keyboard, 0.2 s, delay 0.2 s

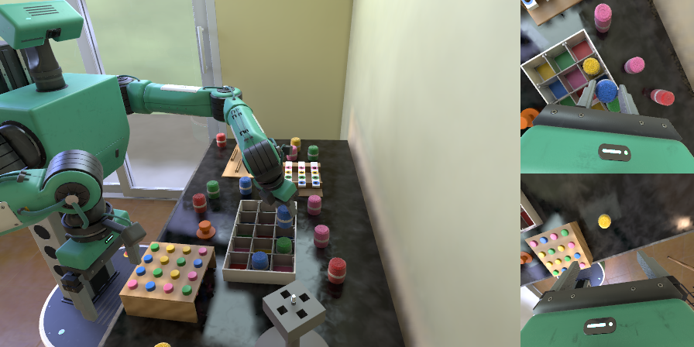R -268 443 389, 0 100 0, -27 0 -96, 110. L 52 553 733, 30 91 28, 69 -1 -72, 43. Base. Camera 684, -2 51 86, 100 4 0

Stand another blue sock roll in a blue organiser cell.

L> a2 f25 w4 x5
